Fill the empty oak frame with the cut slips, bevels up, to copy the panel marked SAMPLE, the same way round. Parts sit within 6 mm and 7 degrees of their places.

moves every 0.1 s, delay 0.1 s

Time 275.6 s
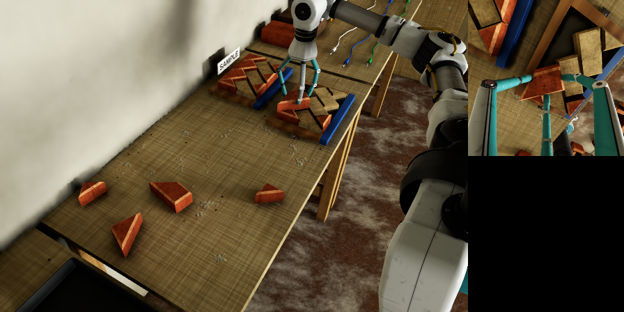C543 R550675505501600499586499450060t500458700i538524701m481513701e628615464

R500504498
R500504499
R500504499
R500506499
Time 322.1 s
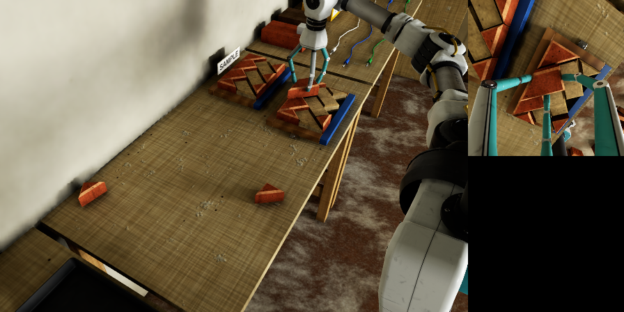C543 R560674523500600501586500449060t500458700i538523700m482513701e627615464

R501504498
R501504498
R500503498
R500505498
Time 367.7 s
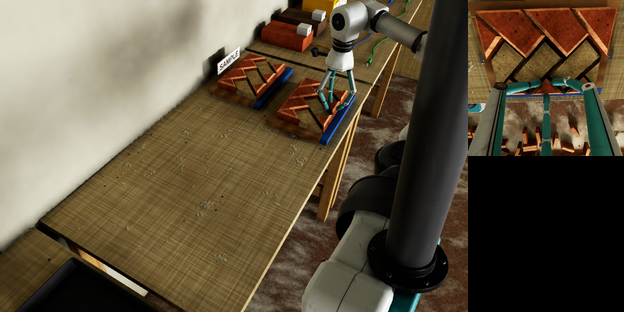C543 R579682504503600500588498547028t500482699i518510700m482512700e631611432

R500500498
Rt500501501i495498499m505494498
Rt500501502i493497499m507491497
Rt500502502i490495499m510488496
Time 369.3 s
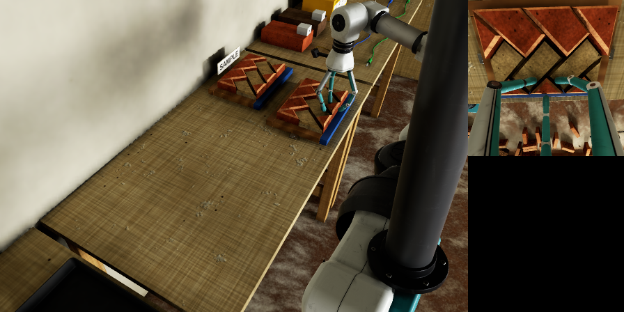C543 R579682503503600500588498547047t500469699i526515699m476514700e632611431

R499473499t500485500i515508499m489507500
R499456498t500487500i512507500m486508500
R500445498t500488500i509506500m486508500
R500444498i505503501
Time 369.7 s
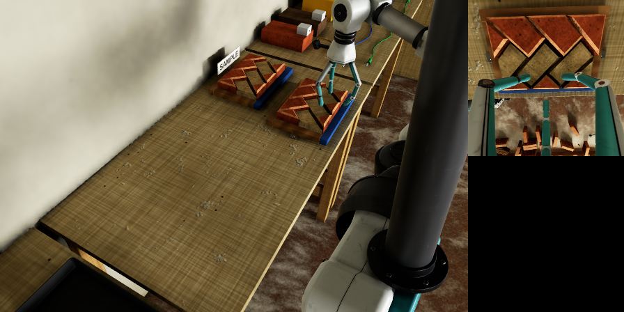C543 R579670503502600500588498547082t500452699i542524699m461523700e631610432

R500450499t500497500
R501462498500500501500i501500500
R501473498501500502500
R501484498
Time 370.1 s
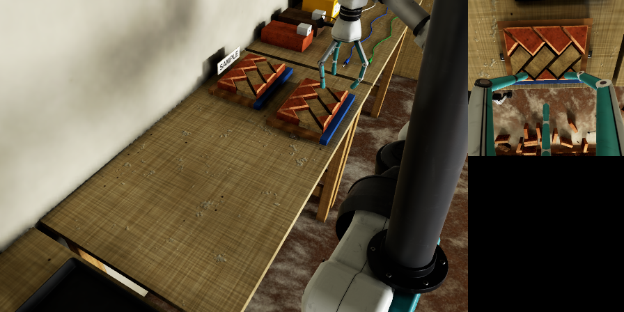C543 R579656503501600500588499547090t500449699i545526700m456526700e629610434

hold
hold
hold
hold
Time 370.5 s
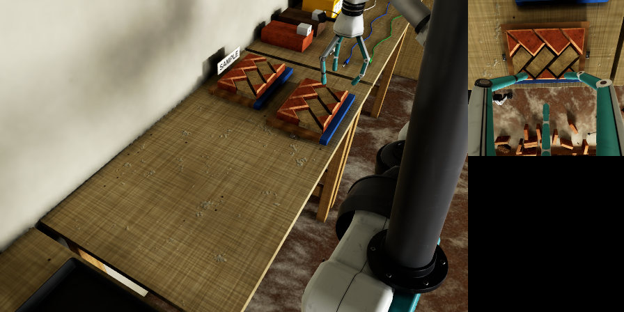C543 R579654504500600501588500547090t500449699i545526700m456526700e629610434

hold
hold
hold
hold
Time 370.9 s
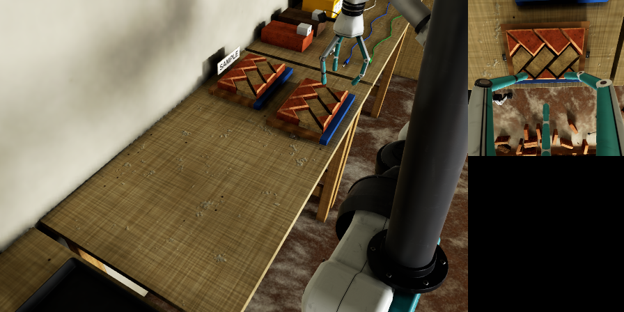C543 R579654504500600501588499547090t500449699i545526700m456526700e629610434

hold
hold
hold
hold
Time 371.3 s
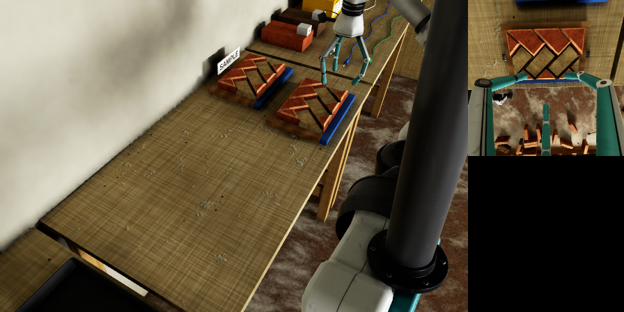C543 R579654504500600501588499547090t500449699i545526700m456526700e629610434

done
